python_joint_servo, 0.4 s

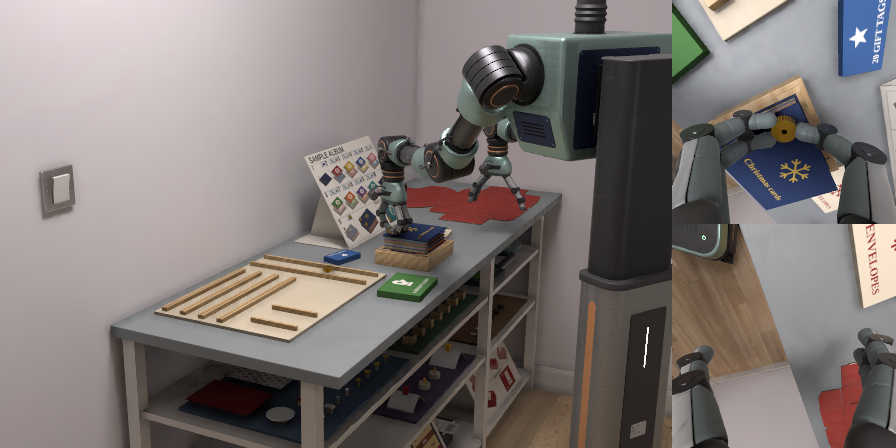R joints 45 2 50 -1 -94 -20, 638 -268 119, 0 -4 -100, 95 32 -1, 126, tips 0 -86 139, 12 85 140, -12 85 140. L joints 42 -13 48 -9 -90 -168, 615 116 88, 0 0 -100, 100 6 0, 17, tips 0 19 130, 12 -15 130, -12 -15 130. Torso joints 816. Base. Camera -1307 1383 741, 84 -48 -26, -49 -87 0
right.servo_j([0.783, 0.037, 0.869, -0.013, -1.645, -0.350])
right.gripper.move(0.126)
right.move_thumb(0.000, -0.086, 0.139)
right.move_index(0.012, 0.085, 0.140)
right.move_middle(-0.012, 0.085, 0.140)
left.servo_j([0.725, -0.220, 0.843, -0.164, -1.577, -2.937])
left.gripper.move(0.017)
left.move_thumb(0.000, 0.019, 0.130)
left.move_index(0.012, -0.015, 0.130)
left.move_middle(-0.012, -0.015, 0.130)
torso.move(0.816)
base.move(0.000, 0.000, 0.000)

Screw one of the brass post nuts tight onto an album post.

right.servo_j([0.784, 0.037, 0.867, -0.013, -1.644, -0.350])
right.move_thumb(0.000, -0.086, 0.138)
right.move_middle(-0.012, 0.085, 0.141)
left.servo_j([0.730, -0.223, 0.831, -0.174, -1.569, -2.780])
left.gripper.move(0.021)
left.move_thumb(0.000, 0.022, 0.130)
left.move_index(0.012, -0.017, 0.130)
left.move_middle(-0.012, -0.017, 0.130)
